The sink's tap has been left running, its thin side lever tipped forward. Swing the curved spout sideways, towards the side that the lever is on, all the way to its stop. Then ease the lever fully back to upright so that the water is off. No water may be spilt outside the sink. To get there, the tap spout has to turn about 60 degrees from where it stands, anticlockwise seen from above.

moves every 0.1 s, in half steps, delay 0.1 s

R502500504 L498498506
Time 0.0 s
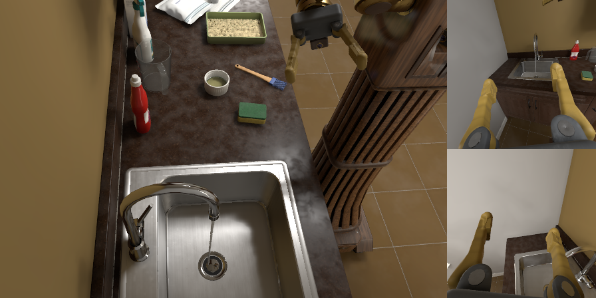C555 R550604364500507400406535502100e607553429 L686654381408507460460489591100e774589430

R492508502502504500500
R482526493508510500500
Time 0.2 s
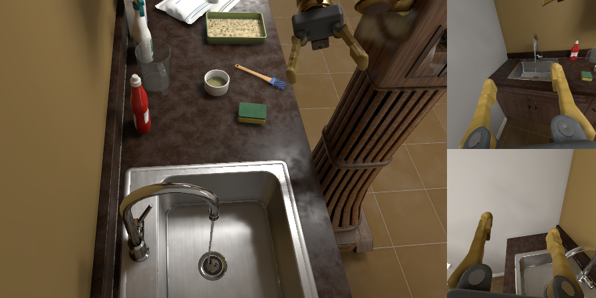C555 R550605364500507400407536502100e607553429 L686654382408507461460489591100e775589430

R471552482514518499500
R461574472518526497500
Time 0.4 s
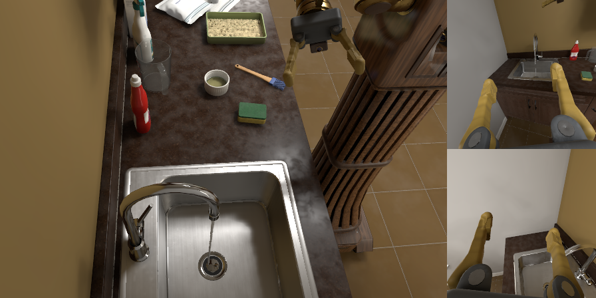C555 R549607363497509400407536506100e607553428 L686654382408507461460489591100e775589430

R456590466522534497500
R456598464524536497500
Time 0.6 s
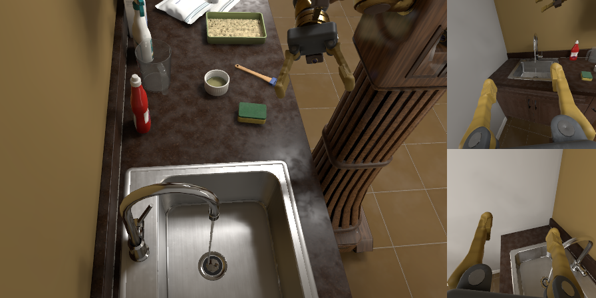C555 R545614360489515402408536516100e607556423 L686654382408507460460489591100e775589430

R456600466526538497500
R458600466526538497500
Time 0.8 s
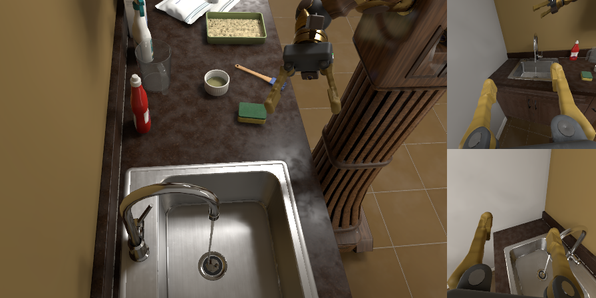C555 R541623356479522405411535528100e609560417 L686654381408507460460489591100e775589430

R458602468526538497500
R460602468526538497500
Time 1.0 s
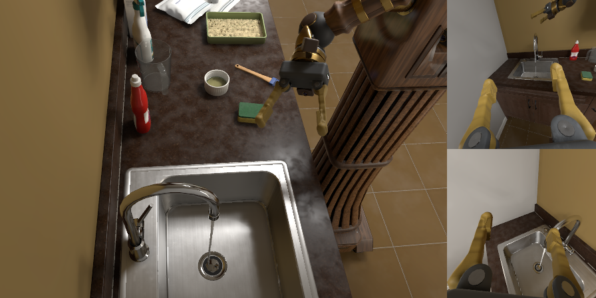C555 R538632353468530410415533541100e611566412 L686654382408507460460489591100e775589430

R461600472526538497500
R463598474526538497500e523578447
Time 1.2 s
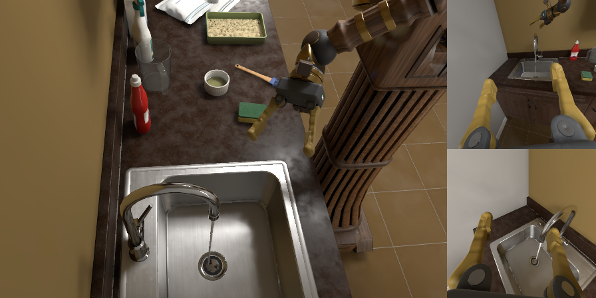C555 R534641349459537417420530553100e614572406 L686654382408507460460489591100e775589430

R463596476526538497500e515576451
R461592480526538495500e506578454
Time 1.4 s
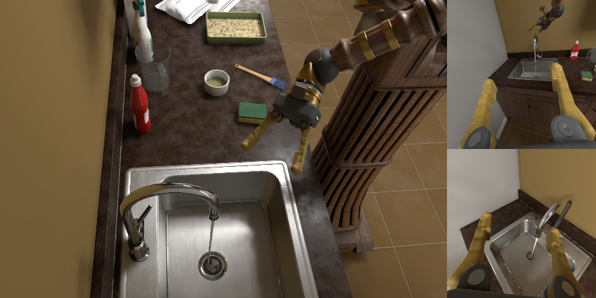C555 R531650347450544425427526563100e616577402 L686654381408507460460489591100e775589430

R459590484526538495500e500578456
R459586486524538497500e488578457
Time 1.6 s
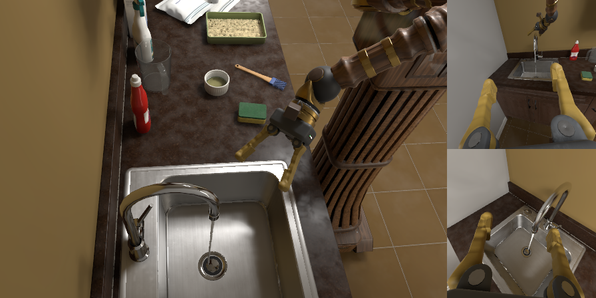C555 R527658344443550435435522573100e616582399 L686654382408507460460489591100e775589430

R456582490524538497500e476572461
R456578494526536497500
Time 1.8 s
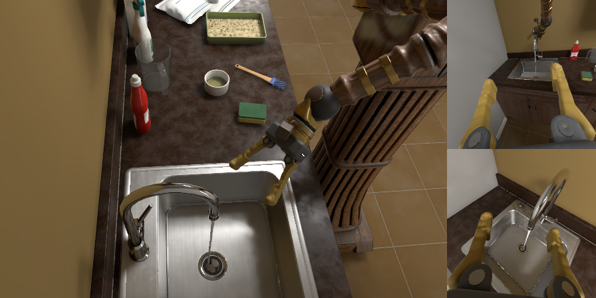C555 R524666343437555446444517582100e616588396 L686654381408507460460489591100e775589430

R454572498526536497500
R454564502524534497500
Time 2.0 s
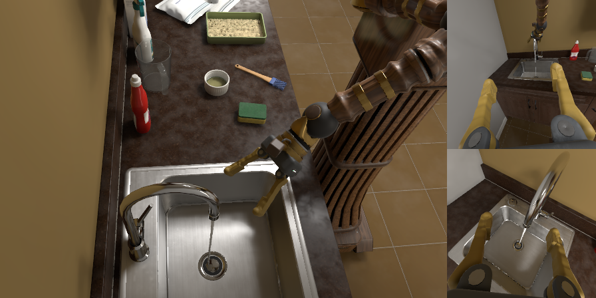C555 R520673342432560458454510588100e613593393 L686654382408507460460489591100e775589430

R458552504518528497500
R464538504512518499500
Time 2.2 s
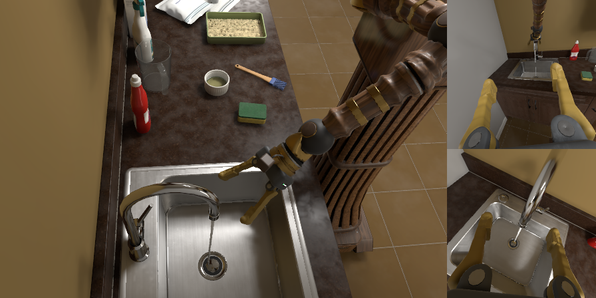C555 R516679342429563469464504593100e609597391 L686654381408507460460489591100e775589430

R476522503
R488510503
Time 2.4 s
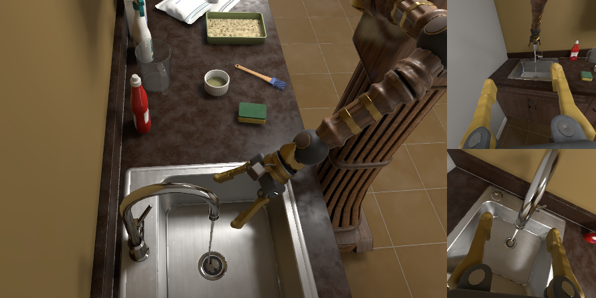C555 R513682341427564475469501595100e605600390 L685654381408507461460489591100e775589430

R496502504500500500500
R500500504
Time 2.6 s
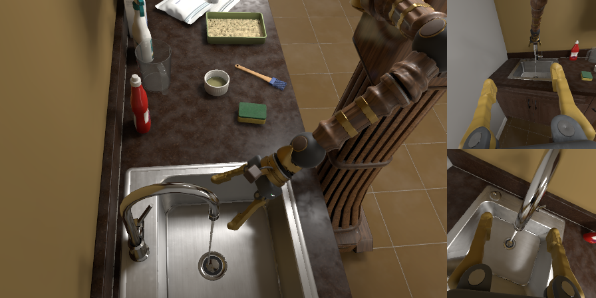C555 R512683341427564476469500595100e604601389 L686654382408507461460489591100e775589430

hold
hold
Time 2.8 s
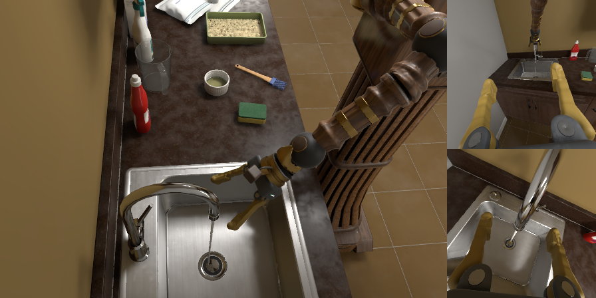C555 R512683341427564476469500595100e603601389 L686654382408507461460489591100e775589430

hold
hold
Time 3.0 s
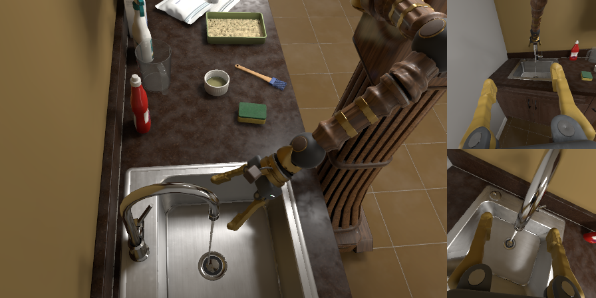C555 R512683341427564476469501595100e603601389 L686654381408507461460489591100e775589430

R502498506
hold
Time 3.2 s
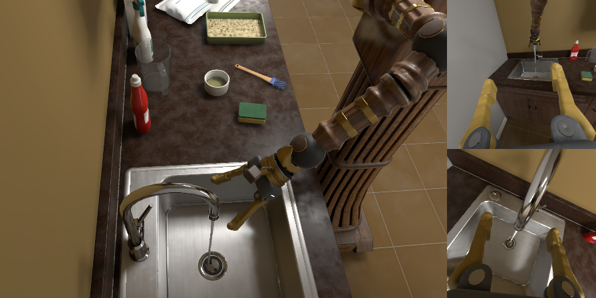C555 R512683341427564476469500595100e603601389 L686654382408507461460489591100e775589430

hold
R500498506
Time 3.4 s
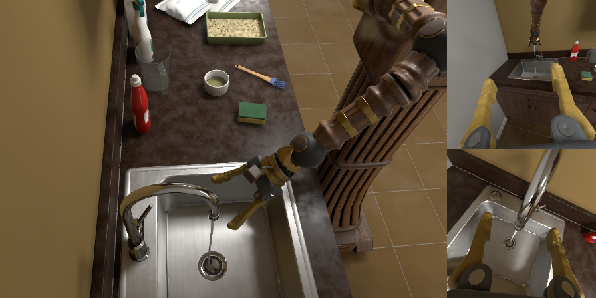C555 R512683342427564476469500595100e604601389 L686654382408507461460489591100e775589430

hold
hold
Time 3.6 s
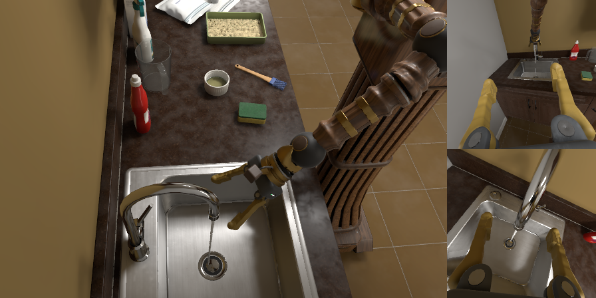C555 R512683342427564476469500595100e604601389 L686654382408507461460489591100e775589430

R482514499500500500460
R466526492502500500460
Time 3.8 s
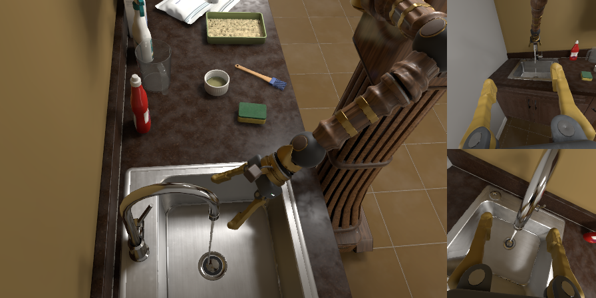C555 R512683342427564476469501595099e604601389 L686654382408507461460489591100e775589430

R462532492502500500460
R470524494500500500460
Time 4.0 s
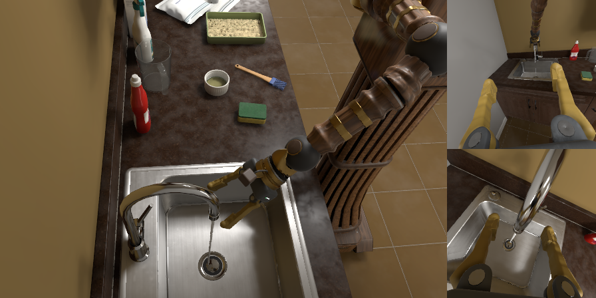C555 R509686340427565477469500595069e601603389 L686654382408507461460489591100e775589430

R484512507500498500460
R493502520500496500476
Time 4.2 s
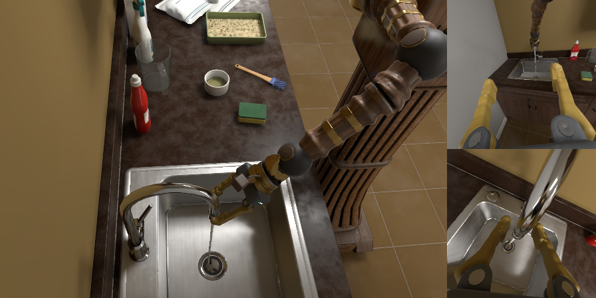C555 R506688340427565477469500595034e598606388 L685654381408507461460489591100e775589430

R494500536500492502500
R489498552500488502500
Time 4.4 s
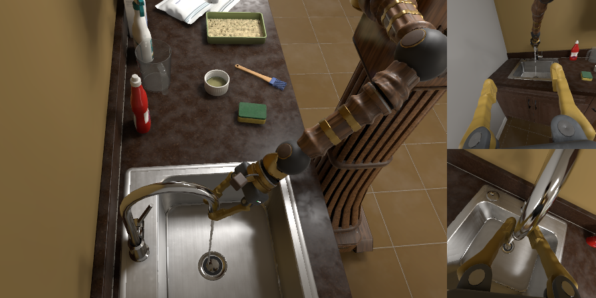C555 R505688341428565476468500595022e597606388 L686654381408507461460489591100e775589430

R483498567500484500500
R476498579500482500492
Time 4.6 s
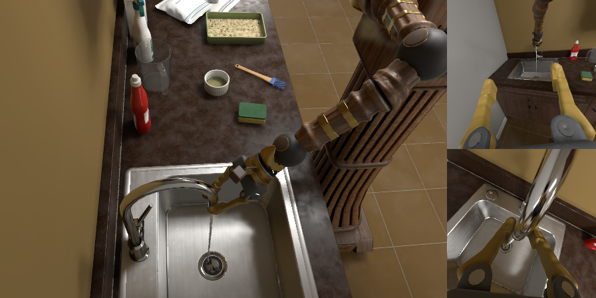C555 R505688345428564473464499593022e598606388 L686654381408507461460489591100e775589430

R468498584500480500500
R460498586500478500500e456502504
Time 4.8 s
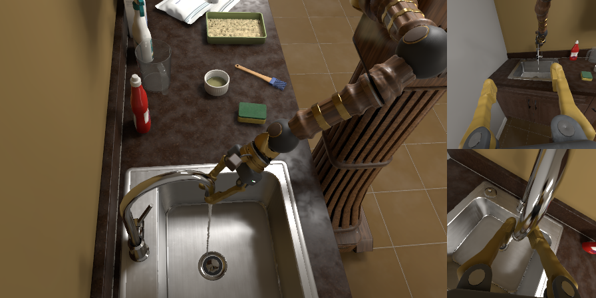C555 R503688350430564469460500592022e597605388 L686654381408507461460489591100e774589430

R454498584500478500500
R448498579500478500500
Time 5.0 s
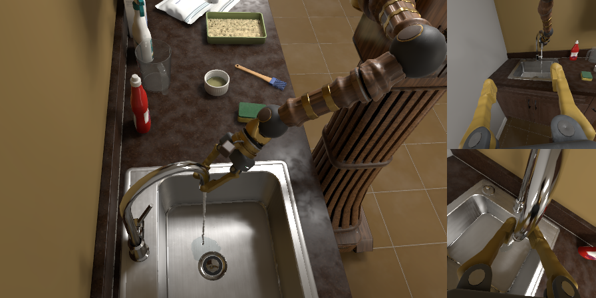C555 R499688358433564463452500588021e594605388 L686654381408507461460488591100e775589430

R442498575500480500504
R438498569500480498500
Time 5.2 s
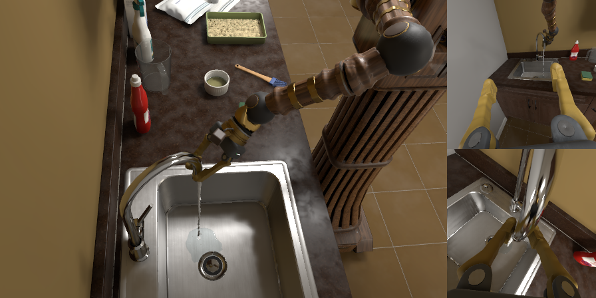C555 R494688365435564458446500584021e588604389 L685654381408507461460489591100e775589430

R441498559500482498500
R445498549500484498500
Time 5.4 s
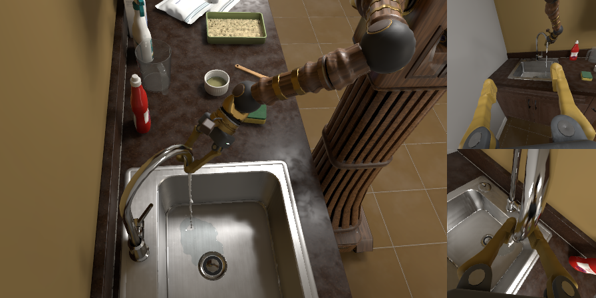C555 R490688369437564455442500581021e581605391 L686654381408507461460488591100e775589430

R456498540502488500504
R464498532502490500500
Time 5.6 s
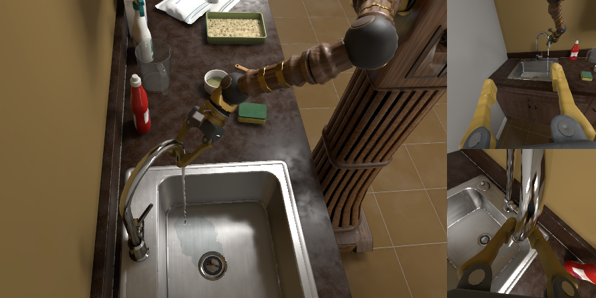C555 R483688373441564451436501577020e574605393 L685654381408507461460489591100e775589430

R473498527502492500500
R477498523e478506509 L502498506
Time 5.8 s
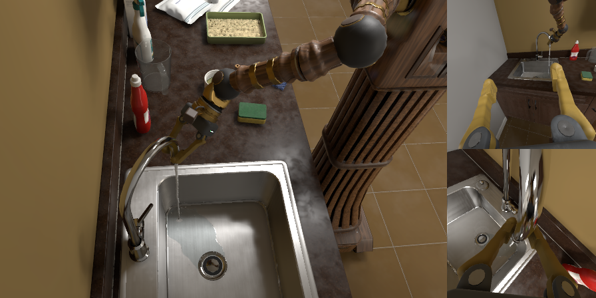C555 R480688375443564449434500575020e569606395 L685654381408507461460488591100e775589430

R479498521502496500500
R483498519
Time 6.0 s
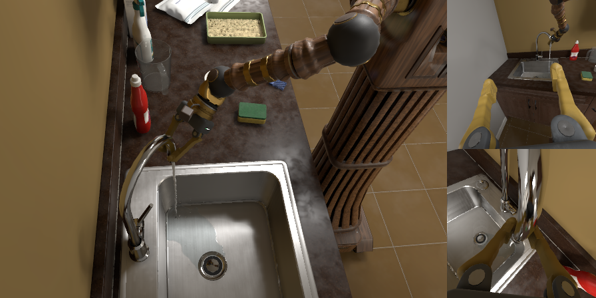C555 R478689376443564448432500574020e566606396 L686654381408507461460488591100e775589430

R489498517500498500500
hold
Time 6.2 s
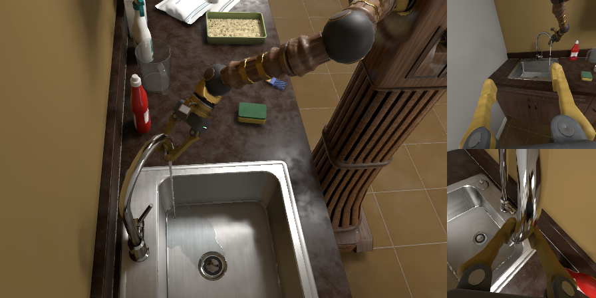C555 R477689376445564447431500573019e564606397 L686654381408507461460488591100e775588430

hold
hold
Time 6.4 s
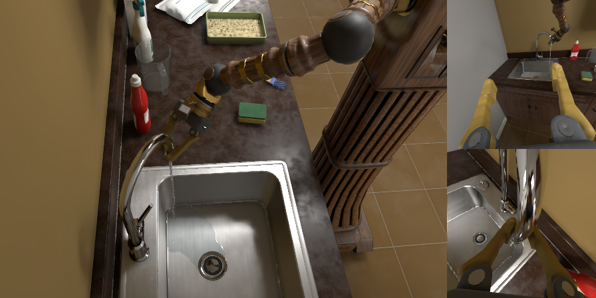C555 R477689376445564447431501572019e564606398 L686654381408507461460488591100e775589430

hold
hold
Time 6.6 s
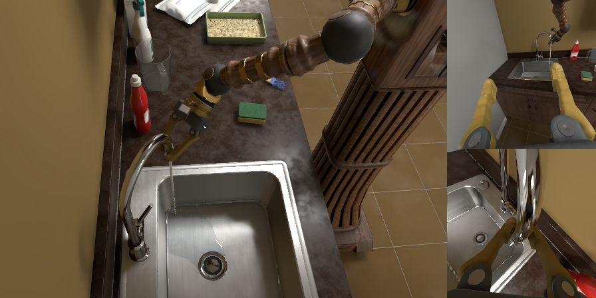C555 R477689376445564446431501572019e564606398 L686654381408507461460488591100e775588430

R495498510502502500536
R502498506
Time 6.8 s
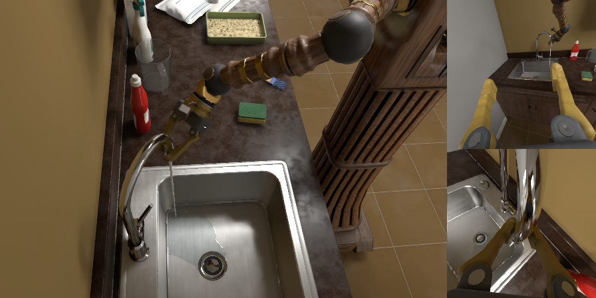C555 R477689376445564446431501572019e564606398 L686654381408507461460488591100e775588430

R513496513
R531492518500502502500
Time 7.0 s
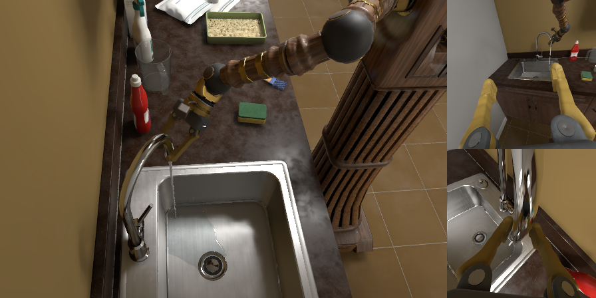C555 R477688377444564447431500573040e564606398 L686654382408507461460489591100e775588430

R555490525500512504500
R573490524498520506500
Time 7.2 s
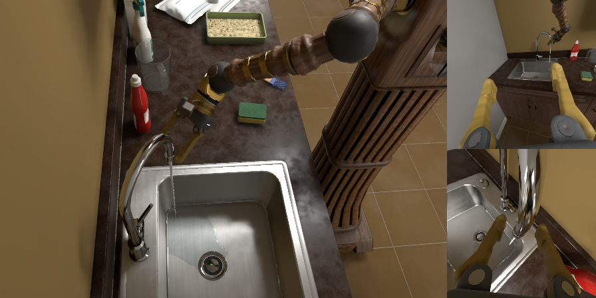C555 R480688378444564448432500573055e566605397 L685654382408507461460489591100e775589430

R578498500498530506500
R572508470496536508500
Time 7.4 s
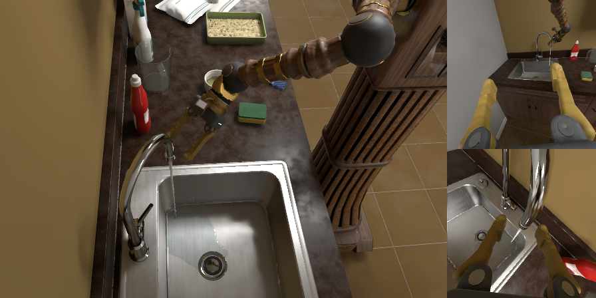C555 R485687380440563450436499577055e572604394 L686654381408507461460489591100e775589430

R549526434496538508500
R526540417496536508500
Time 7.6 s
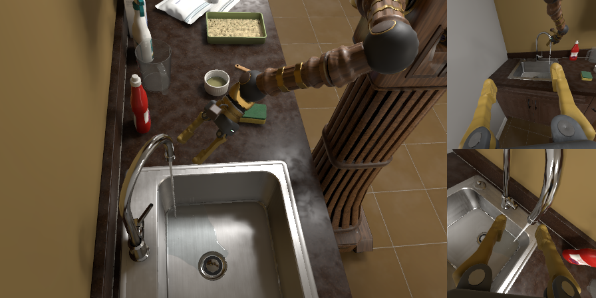C555 R493688376432560458446499584055e582605390 L686654382408507461460489591100e775589430

R496554414496532506500
R476564423496530506500
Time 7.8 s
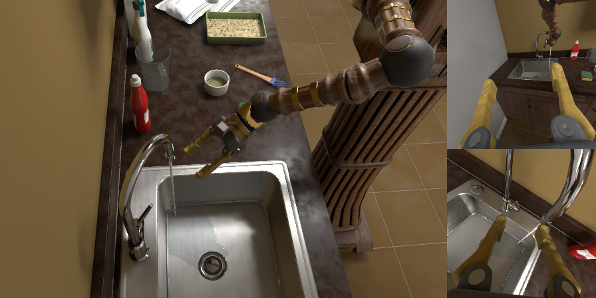C555 R495692368427558465456499590055e591610388 L686654381408507460460488591100e775588430

R461570440496526506500
R456568458498522504500
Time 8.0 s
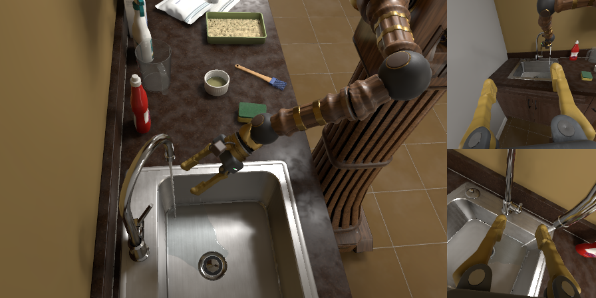C555 R492697361423556471464499593055e594618386 L686654382408507461460489591100e775588430

R461556480498516504500
R468540494498512504500
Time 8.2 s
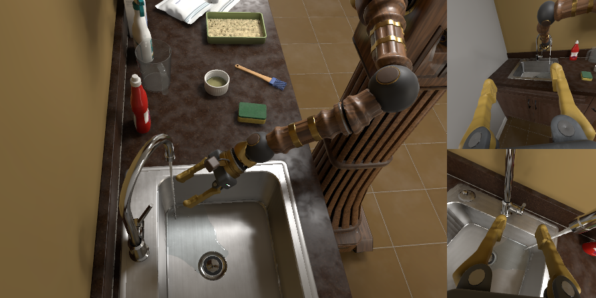C555 R489704357420556476471499596055e593627386 L686654381408507461460489591100e775588430

R480520503
R490506503
